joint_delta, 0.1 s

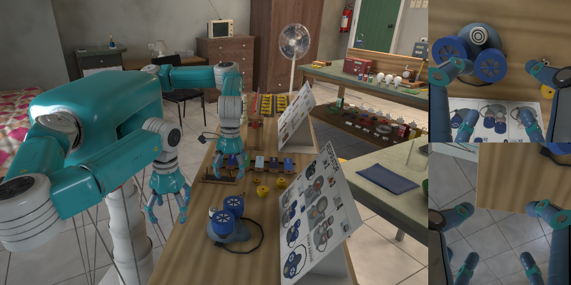R joints 66 74 -53 132 96 -94 105, 337 -266 226, 0 1 -100, 85 -52 -1, 79, tips 0 -46 123, 47 0 123, 0 46 123, -46 0 123. L joints 95 24 -79 86 -84 84 -136, 433 -7 205, 0 -1 -100, -80 59 0, 78, tips 0 46 123, 46 0 123, 0 -46 123, -46 0 123. Torso joints 456. Base. Camera 613 -804 707, -25 86 -44, 96 27 -2

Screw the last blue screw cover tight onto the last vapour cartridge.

R500500500500500500500499t500499500i500500500m500500500r501500500 L495580508638512500651501t500500500i500500500m500500500r500500500 B500500500
